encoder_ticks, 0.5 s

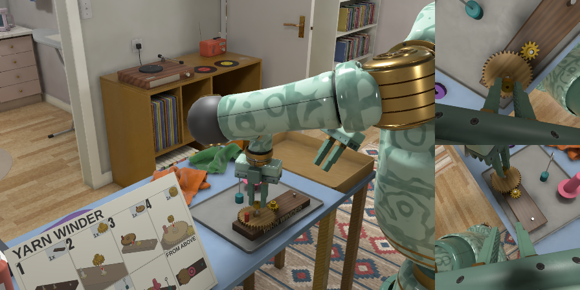R joints 69 49 -99 130 -153 54 10, 352 -59 160, 22 53 -82, 93 -38 0, 27. L joints 81 25 -108 95 -132 80 -14, 434 108 85, 0 0 -100, -92 -39 0, 20. Torso joints 308. Camera -172 878 712, 63 -65 -43, -72 -69 -1
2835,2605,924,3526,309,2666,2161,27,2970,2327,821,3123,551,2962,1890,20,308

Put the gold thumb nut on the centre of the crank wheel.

2835,2606,924,3526,310,2665,2161,27,2962,2321,821,3112,549,2957,1894,0,308
